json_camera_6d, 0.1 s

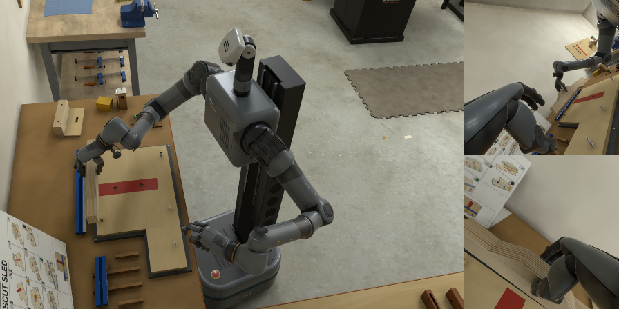R -526 65 1705, -12 70 71, -97 8 -24, 31, tips 17 21 123, 26 69 124, 6 69 124, -15 69 121. L -113 268 1461, -64 25 72, 60 75 28, 66, tips 16 -5 123, 27 -88 125, 6 -88 125, -13 -40 67. Base. Camera 1454, 8 -69 -72
{"right": {"position": [-0.526, 0.065, 1.705], "rotation": [0.221, 0.714, -0.665, -0.968, 0.077, -0.239], "gripper": 0.031, "thumb": [0.017, 0.021, 0.123], "index": [0.026, 0.069, 0.124], "middle": [0.006, 0.069, 0.124], "ring": [-0.015, 0.069, 0.121]}, "left": {"position": [-0.113, 0.268, 1.461], "rotation": [0.473, -0.614, 0.632, 0.601, 0.749, 0.278], "gripper": 0.066, "thumb": [0.016, -0.005, 0.123], "index": [0.027, -0.088, 0.125], "middle": [0.006, -0.088, 0.125], "ring": [-0.013, -0.040, 0.067]}, "base": [0.000, 0.000, 0.000]}

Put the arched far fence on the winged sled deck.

{"right": {"position": [-0.522, 0.066, 1.707], "rotation": [0.225, 0.716, -0.661, -0.967, 0.082, -0.240], "gripper": 0.016, "thumb": [0.020, 0.052, 0.114], "index": [0.024, 0.052, 0.119], "middle": [0.006, 0.059, 0.121], "ring": [-0.014, 0.064, 0.119]}, "left": {"position": [-0.113, 0.268, 1.462], "rotation": [0.473, -0.614, 0.632, 0.601, 0.749, 0.278], "gripper": 0.066, "thumb": [0.017, -0.005, 0.123], "index": [0.027, -0.088, 0.125], "middle": [0.006, -0.088, 0.125], "ring": [-0.013, -0.041, 0.067]}, "base": [0.000, 0.000, 0.000]}
